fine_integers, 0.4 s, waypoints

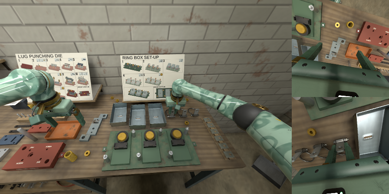R 564 -203 61, 0 0 -100, -1 100 0, 26. L 408 320 199, -1 0 -100, -2 100 0, 110. Base. Camera 138 -4 571, 75 -4 -65, -5 -100 0
56407,-20301,6108,-95,31394,8,2560,40787,32030,19931,267,-31353,19,11000,0,0,0

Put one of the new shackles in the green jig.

53559,-17156,14108,39,31415,14,0,40779,32055,19918,135,-31355,16,11000,22,-28,4
